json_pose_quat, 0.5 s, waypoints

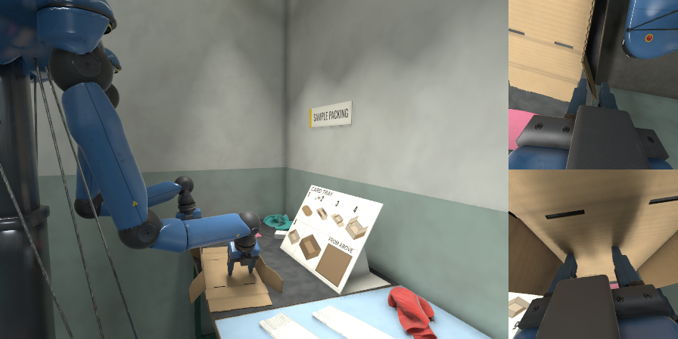R 488 8 21, 6 51 -86, -99 11 0, 61. L 368 217 68, 12 -5 -99, -98 12 -12, 24. Base. Camera 156 -942 462, 38 92 -10, 93 -38 -1
{"right": {"position": [0.488, 0.008, 0.021], "rotation": [0.200, -0.641, 0.719, 0.179], "gripper": 0.061}, "left": {"position": [0.368, 0.217, 0.068], "rotation": [0.030, -0.660, 0.749, -0.057], "gripper": 0.024}, "base": [0.000, 0.000, 0.000]}

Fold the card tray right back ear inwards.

{"right": {"position": [0.491, 0.009, 0.012], "rotation": [0.194, -0.645, 0.719, 0.173], "gripper": 0.060}, "left": {"position": [0.419, 0.215, 0.053], "rotation": [0.031, -0.666, 0.744, -0.037], "gripper": 0.007}, "base": [0.000, 0.001, 0.001]}
